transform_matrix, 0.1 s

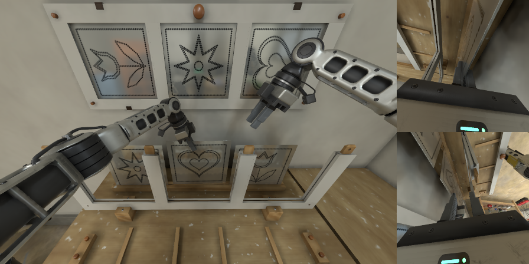R 513 -177 1183, 0 46 -89, -100 -1 -1, 31. L 595 22 1012, 0 -39 -92, 100 0 0, 2. Base. Head 0 32. Camera 130 0 1379, 85 0 -52, 0 -100 0
right matrix: 0.009 -1.000 0.003 0.513 -0.889 -0.006 0.458 -0.177 -0.458 -0.006 -0.889 1.183; gripper: 0.031
left matrix: -0.005 1.000 0.002 0.595 0.919 0.005 -0.395 0.022 -0.395 0.000 -0.919 1.012; gripper: 0.002
base: 0.000 0.000 0.000
head: 0.001 0.552

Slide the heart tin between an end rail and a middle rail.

right matrix: 0.009 -1.000 0.003 0.512 -0.889 -0.006 0.458 -0.177 -0.458 -0.007 -0.889 1.183
left matrix: 0.002 1.000 -0.016 0.580 0.869 -0.009 -0.494 0.027 -0.494 -0.014 -0.869 1.046; gripper: 0.000
